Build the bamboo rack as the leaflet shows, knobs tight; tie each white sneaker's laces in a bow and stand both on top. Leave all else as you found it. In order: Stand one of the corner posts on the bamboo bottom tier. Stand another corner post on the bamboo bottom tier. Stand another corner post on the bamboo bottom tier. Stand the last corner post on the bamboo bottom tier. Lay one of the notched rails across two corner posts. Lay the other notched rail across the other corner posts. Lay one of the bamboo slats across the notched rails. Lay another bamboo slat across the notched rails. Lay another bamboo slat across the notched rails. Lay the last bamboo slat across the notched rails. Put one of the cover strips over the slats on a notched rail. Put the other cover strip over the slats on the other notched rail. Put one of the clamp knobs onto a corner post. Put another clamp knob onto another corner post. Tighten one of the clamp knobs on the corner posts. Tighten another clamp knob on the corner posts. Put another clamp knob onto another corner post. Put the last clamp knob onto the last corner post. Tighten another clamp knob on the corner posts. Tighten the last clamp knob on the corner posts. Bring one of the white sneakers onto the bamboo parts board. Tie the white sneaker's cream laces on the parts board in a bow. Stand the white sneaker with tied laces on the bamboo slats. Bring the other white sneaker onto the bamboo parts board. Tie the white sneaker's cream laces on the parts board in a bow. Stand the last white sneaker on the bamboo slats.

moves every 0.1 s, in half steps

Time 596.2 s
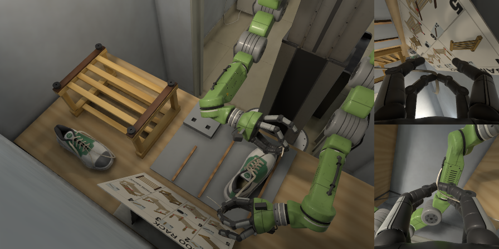C561 R563680334583495445480590462000t518497643i518508643m482531647r482462647e550684435 L516706287406534503485465408053t518538647i518469647m482494643r482506643e614690352

R494504510459502526500 L501474524527502513500
R495506516450504530500 L506472529537504515500
R500508522449504533500 L508474528541506515500
R504512525449502533500 L512480528544508516500
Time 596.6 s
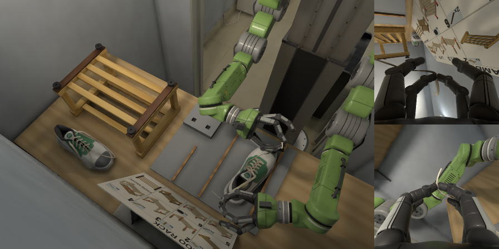C561 R562681336583495444462569438000t518497643i518508643m482531647r482462647e550687437 L517701292404524512484486402053t518538647i518469647m482494643r482506643e616690352

R505516527449502533500 L514482527544510516500
R504518525449502531500 L516486526545512513500
R502520521449502531500 L516488526544514511500
R499522521450502530500 L517492525545514508500
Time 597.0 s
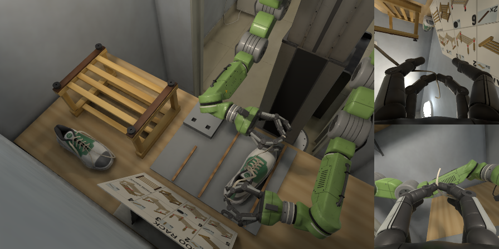C561 R562685341583495445449531420000t518497643i518508643m482531647r482462647e552690441 L520698298404509525477517404053t518538647i518469647m482494643r482506643e617690351

R498522519450504530500 L517494525546514506500
R495524516449504531500 L518498527546514501500
R493526513449502531500 L518504527545514495500
R491526509449502531500 L518506527545514490500
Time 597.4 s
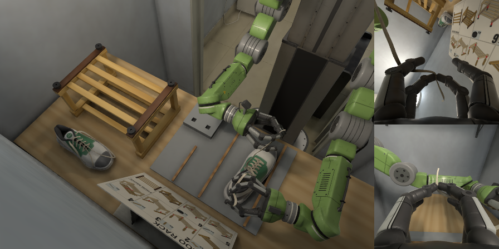C561 R561690344583494445444488418000t518497643i518508643m482531647r482462647e553694443 L524697303406499535468547418053t518538647i518469647m482494643r482506643e617689350

R489526506449504531500 L518508527545512490500
R488526504449504531500 L519508528544512489500
R488528502449504531500 L522510529545514486500
R488526499450504530500 L523508527542516485500
